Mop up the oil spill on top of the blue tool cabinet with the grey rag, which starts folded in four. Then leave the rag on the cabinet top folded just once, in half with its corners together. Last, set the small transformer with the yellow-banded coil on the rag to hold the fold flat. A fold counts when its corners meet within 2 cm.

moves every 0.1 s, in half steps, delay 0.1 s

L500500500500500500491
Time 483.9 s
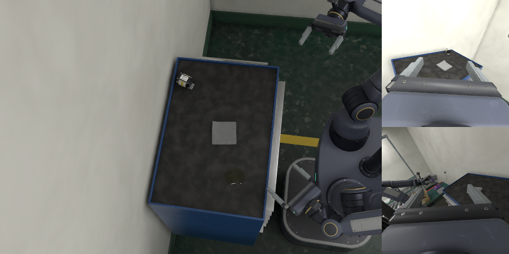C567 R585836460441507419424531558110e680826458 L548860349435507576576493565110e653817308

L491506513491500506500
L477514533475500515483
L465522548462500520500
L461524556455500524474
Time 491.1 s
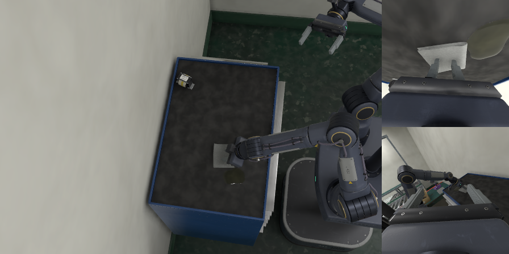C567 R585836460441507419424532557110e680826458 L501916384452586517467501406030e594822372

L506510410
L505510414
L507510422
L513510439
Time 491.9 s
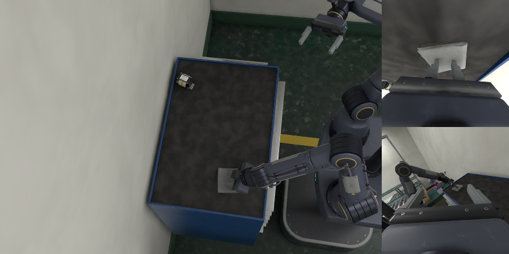C567 R585836460441507419424532557110e680826458 L507916361452586517467500406030e593814354

L544510495
L543510506
L541510514
L533510523
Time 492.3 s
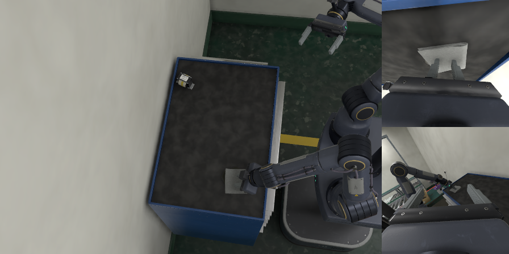C567 R585836460441507419424532557110e680826458 L513916361452586517468500405030e597812352

L524510531
L511510536
R500500498 L497510538
L481510532
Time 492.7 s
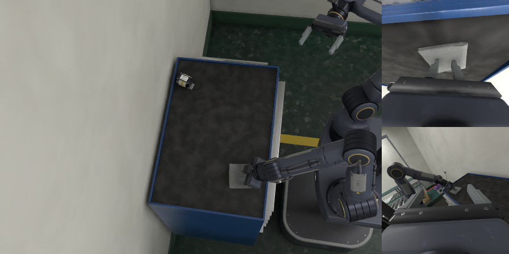C567 R585836460441507419424531558110e680826458 L516916368452586516468500405030e602813358

L471510524
L464510513
L460510504
L459510494500500500500
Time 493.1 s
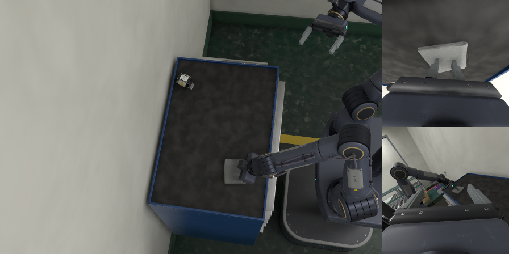C567 R585836460441507419425531558110e680826458 L510916371453587516467500405030e597816362

L461510485
L467510475
L473510468
L486510462
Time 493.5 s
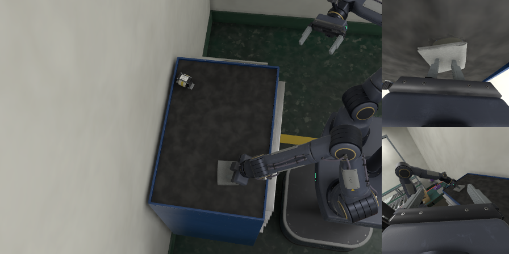C567 R585836460441507419424531558110e680826458 L503916368453587517467500406030e592817361

L502510460
R501498498 L517510463
L529510468
L538510478
